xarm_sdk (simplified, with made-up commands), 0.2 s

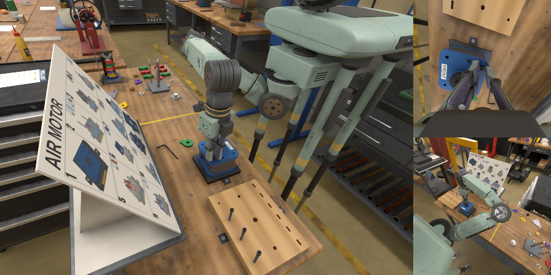R 560 119 83, 0 0 -100, 96 27 0, 14. Base. Camera 812 504 524, -39 -66 -64, -89 46 7
arm.set_servo_cartesian([560.2, 119.3, 82.8, -180.0, -0.1, 105.8])
arm.set_gripper_position(96)
base.move(0.0, 0.0, 0.0)

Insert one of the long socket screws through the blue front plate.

arm.set_servo_cartesian([560.1, 122.4, 80.9, -180.0, 0.0, 133.4])
arm.set_gripper_position(98)
base.move(-0.1, -0.1, 0.0)
